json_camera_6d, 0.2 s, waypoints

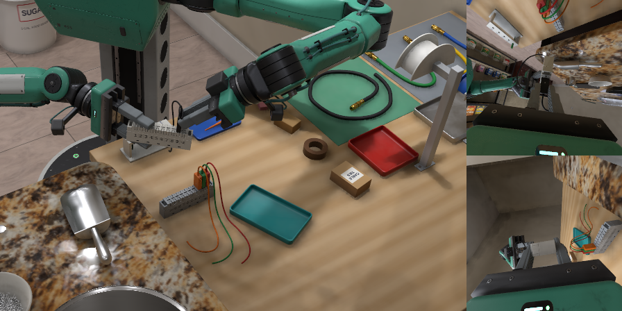R -167 -43 1384, 82 47 -32, -15 72 68, 40. L -87 -70 1354, -82 38 43, -7 68 -73, 17. Camera 1973, 7 -73 -68
{"right": {"position": [-0.167, -0.043, 1.384], "rotation": [-0.552, 0.513, -0.657, -0.145, 0.717, 0.682], "gripper": 0.040}, "left": {"position": [-0.087, -0.070, 1.354], "rotation": [0.570, 0.629, 0.528, -0.070, 0.678, -0.732], "gripper": 0.017}}

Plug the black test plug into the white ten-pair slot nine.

{"right": {"position": [-0.167, -0.041, 1.385], "rotation": [-0.554, 0.510, -0.658, -0.154, 0.714, 0.683], "gripper": 0.029}, "left": {"position": [-0.087, -0.070, 1.354], "rotation": [0.570, 0.629, 0.529, -0.071, 0.679, -0.731], "gripper": 0.040}}
